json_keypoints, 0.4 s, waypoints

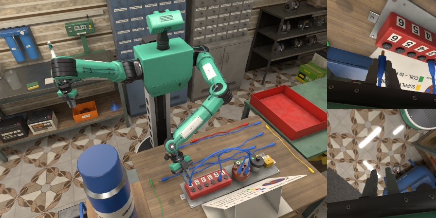R -38 -618 239, 1 0 -100, 50 87 1, 17. L 685 -121 124, 65 19 -73, -28 96 0, 15. Base. Camera 1209 -430 1128, -72 26 -65, 36 93 -3
{"right": {"points": [-38.2, -618.3, 359.1, -46.9, -634.1, 239.0, -28.3, -601.9, 239.2]}, "left": {"points": [606.5, -144.3, 211.5, 680.2, -104.7, 123.8, 690.0, -137.8, 123.8]}, "base": [0.0, 0.0, 0.000]}

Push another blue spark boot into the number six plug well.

{"right": {"points": [-38.3, -618.7, 359.2, -46.9, -634.5, 239.1, -28.3, -602.2, 239.3]}, "left": {"points": [614.9, -128.9, 198.6, 694.1, -97.9, 113.4, 699.2, -117.5, 113.4]}, "base": [0.1, -0.1, 0.000]}
